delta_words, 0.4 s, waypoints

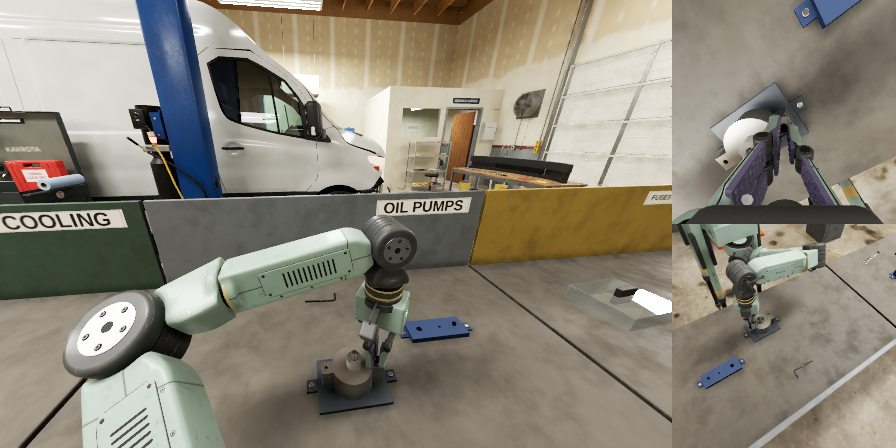R 81 393 319, 0 100 0, 89 0 -45, 8. Base. Camera 465, 0 35 94, 100 0 0

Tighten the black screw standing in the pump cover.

R left 2 down 1 away 3 cw 36 close 8 B500500500
